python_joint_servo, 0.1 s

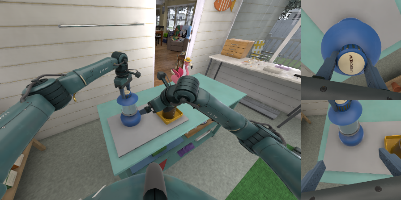R joints 57 25 -54 121 -131 86 30, 455 8 293, 47 47 -74, 71 -70 1, 110. L joints 86 19 -78 54 -99 96 -74, 609 166 243, 0 0 -100, -95 30 0, 52. Torso joints 466. Base. Camera 115 3 604, 77 2 -63, 3 -100 0
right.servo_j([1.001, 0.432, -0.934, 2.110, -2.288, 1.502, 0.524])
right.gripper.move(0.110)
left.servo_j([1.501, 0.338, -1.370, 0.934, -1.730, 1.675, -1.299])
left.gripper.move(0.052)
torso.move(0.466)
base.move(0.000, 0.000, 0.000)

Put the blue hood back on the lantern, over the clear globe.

right.servo_j([1.001, 0.433, -0.934, 2.112, -2.288, 1.503, 0.525])
left.servo_j([1.512, 0.324, -1.396, 0.918, -1.715, 1.673, -1.812])
left.gripper.move(0.042)
